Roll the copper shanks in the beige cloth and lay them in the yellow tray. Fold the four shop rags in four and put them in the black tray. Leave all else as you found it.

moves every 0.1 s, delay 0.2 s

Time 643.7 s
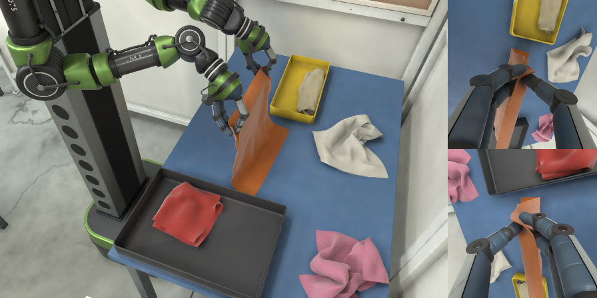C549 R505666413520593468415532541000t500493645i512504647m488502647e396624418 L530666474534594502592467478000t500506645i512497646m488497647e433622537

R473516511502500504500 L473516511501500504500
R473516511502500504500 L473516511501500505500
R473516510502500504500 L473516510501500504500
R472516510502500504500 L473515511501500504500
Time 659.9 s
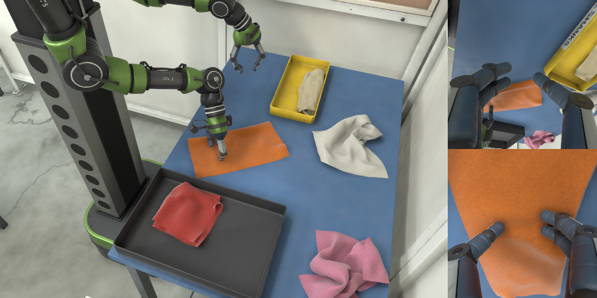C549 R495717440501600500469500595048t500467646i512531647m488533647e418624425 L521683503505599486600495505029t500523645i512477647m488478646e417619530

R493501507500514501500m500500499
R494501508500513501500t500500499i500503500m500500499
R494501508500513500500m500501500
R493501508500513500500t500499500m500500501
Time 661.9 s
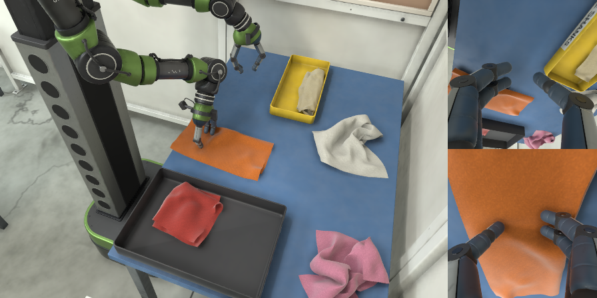C549 R484717453501600500540500592049t500467646i512533647m488532647e424622430 L521683503505599486600495505029t500523645i512477647m488478646e417619530

R477501511t500500499i500501500
R483501507
R489501505
hold
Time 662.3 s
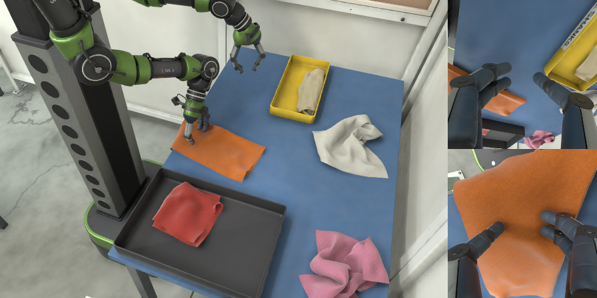C549 R477717457501600500545500589049t500467645i512533647m488533647e421623430 L521683503505599486600495505029t500523645i512477647m488478646e417619530

Rt500500501m500499500
hold
Ri500500501
Ri500499500
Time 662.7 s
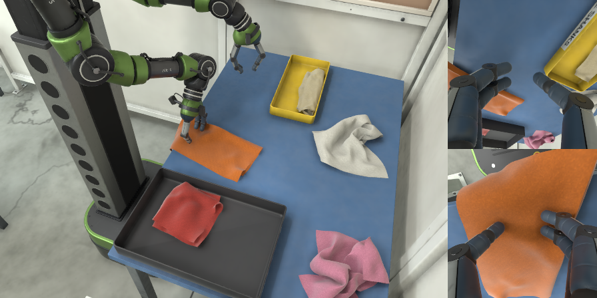C549 R475717458501600500545500589049t500467645i512533647m488532647e419623429 L521683503505599486600495505029t500523645i512477647m488478646e417619530

hold
hold
hold
hold
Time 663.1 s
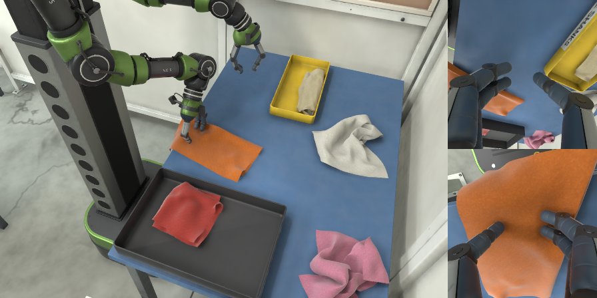C549 R475717458501600500545500589048t500467646i512532647m488532647e419623429 L521683503505599486600495505029t500523645i512477647m488478646e417619530

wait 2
R499501499500499500500t500499500
R499501499500497500500m500501500
R498501499500495501500
R498501500500492501500t500500499
R498501500501491501500
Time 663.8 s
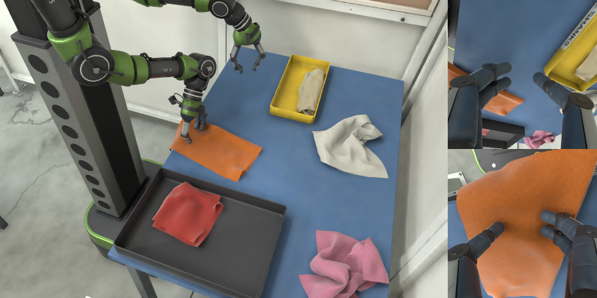C549 R475717458501600500544500590049t500467646i512532647m488532647e419623429 L521683503505599486600495505029t500523645i512477647m488478646e417619530

R498501500501490500500
R498501500500491500500i500501500
R498501500500492500500t500500501
hold
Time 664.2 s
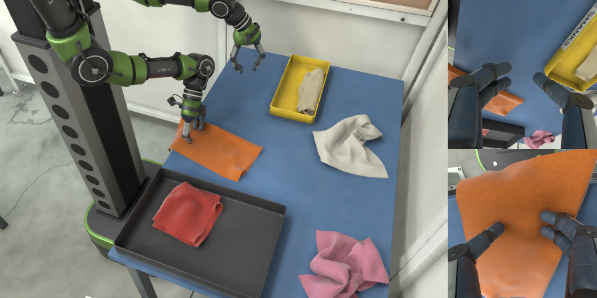C549 R475717458500600500535500594048t500467645i512532647m488532646e418623429 L521683503505599486600495505029t500523645i512477647m488478646e417619530

hold
hold
hold
hold
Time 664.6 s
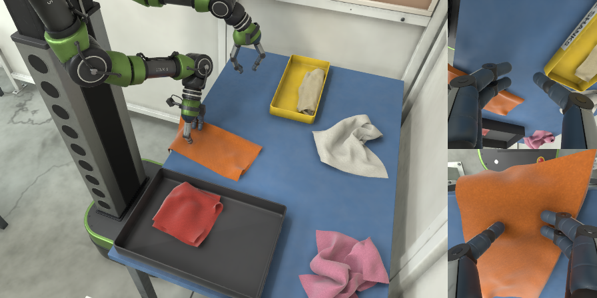C549 R475717458500600500530500595048t500467646i512533646m488532646e418623429 L521683503505599486600495505029t500523645i512477647m488478646e417619530

R500493499500498500500t500493500i500506500m500507500 L497500498500501498500t500507500i500493500m500493500
R501484499500496500500t500491500i500507500m500508500 L495501496500501497500t500516500i500484500m500484500
R502475498499493500500t500493500m500506500 L491503492499502494500
R502470497498490499500t500498500i500502500m500502500 L489504490499503493500m500490500
R501474496496488497500t500501500 L486505488498504492500
R500480496494486495500m500499500 L486504488498505491500
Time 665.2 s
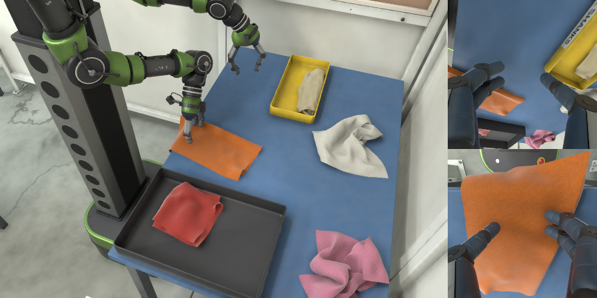C549 R475713458500600500526500597062t500460646i512538646m488539646e416624428 L520684502508599486600492504053t500536645i512465647m488466646e415618531

R499488495492485494500 L486505488498505491500
R499492494491485493500 L487505487498505491500
R499495494491485493500 L486505487498504491500
R499496493491485493500 L487505487498504491500
